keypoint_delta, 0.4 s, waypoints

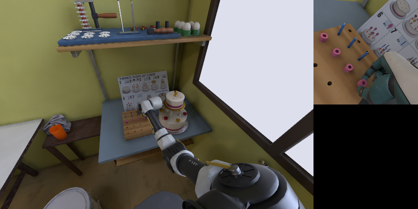R -88 629 600, -1 100 1, -61 -2 79, 3, tips 15 33 124, 16 58 125, 6 44 70, -9 40 62, -21 39 56. Base. Head -32 40. Camera 699, 0 65 76, 100 0 0

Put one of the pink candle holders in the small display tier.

R514419505497500504502500497t501512497i502489496m500500496r499500496l500501497
